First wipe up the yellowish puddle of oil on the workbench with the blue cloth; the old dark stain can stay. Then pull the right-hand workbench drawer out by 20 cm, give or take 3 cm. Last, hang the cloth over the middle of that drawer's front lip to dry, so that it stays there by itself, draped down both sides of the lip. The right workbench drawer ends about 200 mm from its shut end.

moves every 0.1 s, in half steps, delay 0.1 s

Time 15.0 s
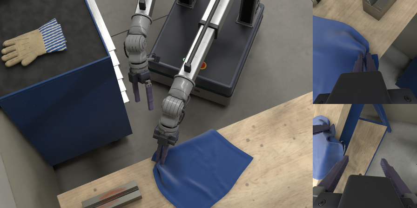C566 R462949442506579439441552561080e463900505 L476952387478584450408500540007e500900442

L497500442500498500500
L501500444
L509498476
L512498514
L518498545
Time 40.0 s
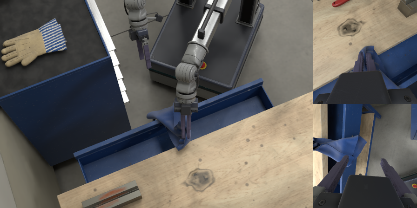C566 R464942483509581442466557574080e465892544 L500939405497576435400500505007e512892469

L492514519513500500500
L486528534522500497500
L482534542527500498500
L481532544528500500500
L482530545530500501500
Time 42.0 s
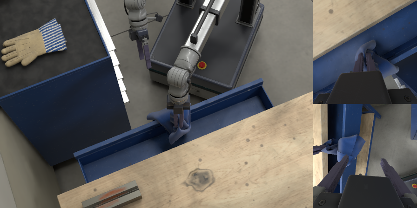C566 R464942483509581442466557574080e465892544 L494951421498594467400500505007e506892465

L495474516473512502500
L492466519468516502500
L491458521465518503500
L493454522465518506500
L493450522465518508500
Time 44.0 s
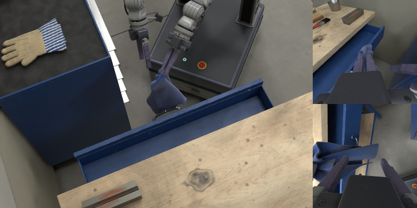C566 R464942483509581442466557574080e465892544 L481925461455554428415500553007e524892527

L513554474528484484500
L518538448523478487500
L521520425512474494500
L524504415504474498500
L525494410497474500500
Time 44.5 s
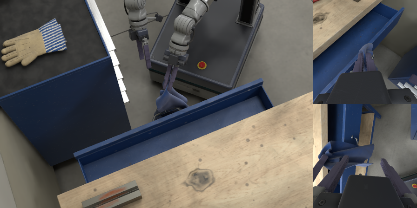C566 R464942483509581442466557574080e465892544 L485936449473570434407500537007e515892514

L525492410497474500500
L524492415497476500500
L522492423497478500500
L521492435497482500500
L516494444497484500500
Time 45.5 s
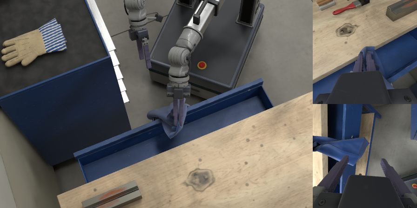C566 R464942483509581442466557574080e465892544 L494934415496568426400500505007e508892484

hold
L500498500
hold
hold
hold
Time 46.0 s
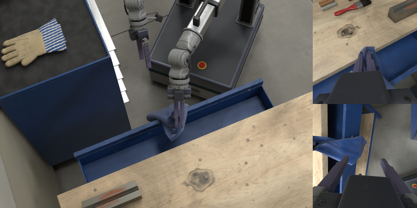C566 R464942483509581442466557574080e465892544 L494934414497567426400501505007e508892482

hold
hold
hold
hold
hold
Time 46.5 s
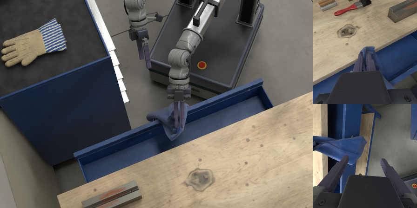C566 R464942483509581442466557574080e465892544 L494934414497567426400501505007e508892482

hold
hold
hold
hold
hold
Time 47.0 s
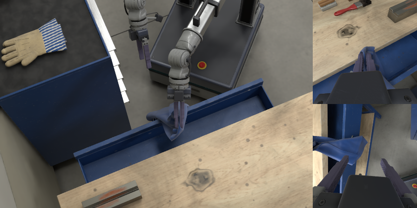C566 R464942483509581442466557574080e465892544 L494934414497567426400501505007e508892482

hold
hold
hold
L500508503506498502500
L499518507513500500500
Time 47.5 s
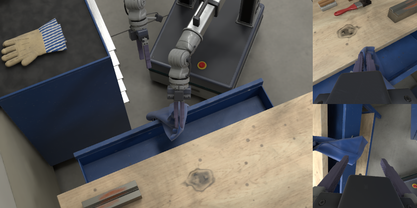C566 R464942483509581442466557574080e465892544 L494934414497568426400500505007e508892482

L498526509518500499500
L497532510523500500500
L497534513526500500500
L497532513527500498500
L497530513527500498500
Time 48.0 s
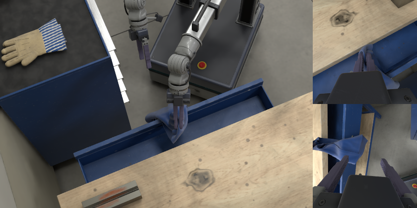C566 R464942483509581442466557574080e465892544 L494942416497580440400500505007e507892477

L499528512526500500500
L500526513526498500500
L499522514526498500500
L497518513523500500500
L497512510518500499500
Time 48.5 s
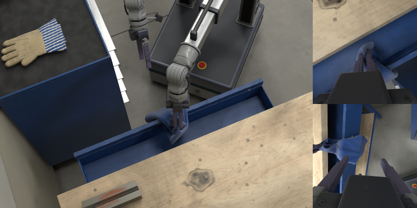C566 R464942483509581442466557574080e465892544 L493949419498592460400500504007e506892468

hold
L499500502
hold
hold
hold
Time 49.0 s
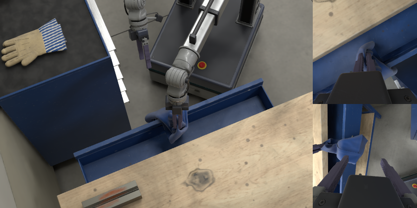C566 R464942483509581442466557574080e465892544 L493951420499594465400500504007e505892464

hold
L502498501500502500538
hold
L500498500500500500500
hold
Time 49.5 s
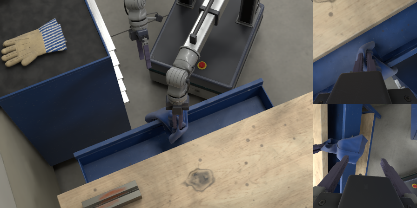C566 R464942483509581442466557574080e465892544 L493951420498594466400500505013e505892464

hold
L500498503
hold
hold
L500494500494500501507
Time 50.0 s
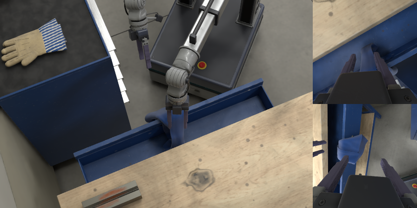C566 R464942483509581442466557574080e465892544 L493951420498594466400500505045e505892465

L499486502487500500500
L498478506477500500519
L495468509469500501500
L506462525468504502523
L524462547470510502500
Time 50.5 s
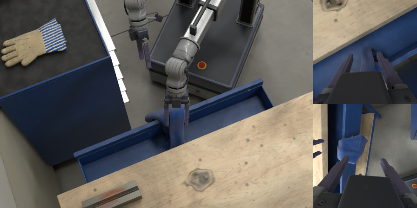C566 R464942483509581442466557574080e465892544 L492946422498586450400500505063e505892473

L541468571478514503508
L552480582487516500500
L557492586496518499500
L559498587500520500500
L560498588500520500503
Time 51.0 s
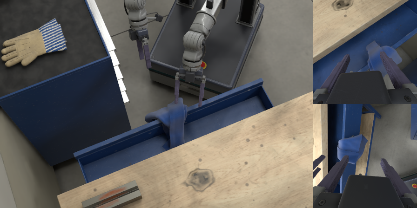C566 R464942483509581442466557574080e465892544 L505941441489579439402500519076e520892499

L560498588500518500500
L554498581500518500500
L545500566502514501500
L529500544502510501500
L514500521
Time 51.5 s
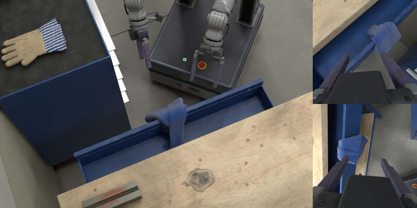C566 R464942483509581442466557574080e465892544 L519941460479579442406500533079e539892519

hold
hold
hold
hold
hold
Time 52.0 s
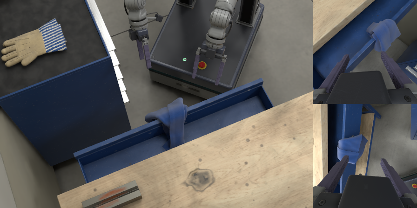C566 R464942483509581442466557574080e465892544 L519941462478579442406499535079e542892522

hold
hold
hold
hold
hold
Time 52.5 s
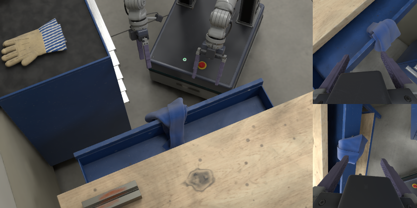C566 R464942483509581442466557574080e465892544 L519941462478579442406499535079e542892522

hold
hold
hold
hold
hold
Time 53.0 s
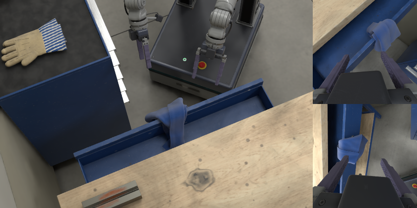C566 R464942483509581442466557574080e465892544 L519941462478579442406499535079e542892522

hold
hold
hold
hold
hold
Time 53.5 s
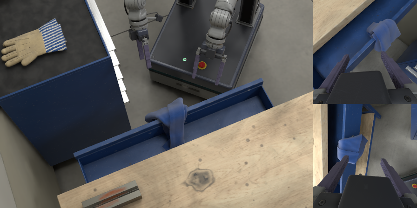C566 R464942483509581442466557574080e465892544 L519941462478579442406499535079e542892522

done
